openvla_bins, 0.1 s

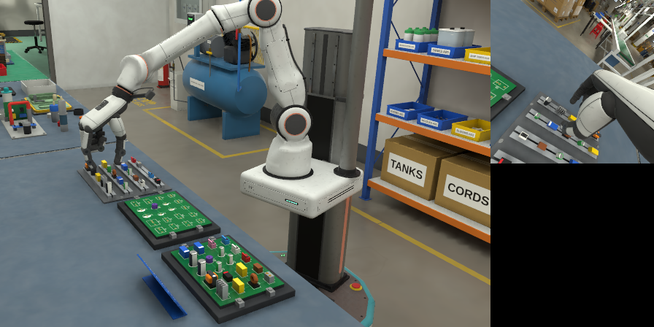R -418 -6 1478, 0 94 34, -82 19 -54, 33, tips 21 27 177, 21 101 178, 9 62 106, -14 57 94, -31 55 84. Base. Camera 605, 3 -94 -35

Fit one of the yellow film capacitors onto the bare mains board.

121 130 136 127 134 130 44 128 133 126 129 121 126 128 128 126 128 128 127 129 128 127 128 128 128
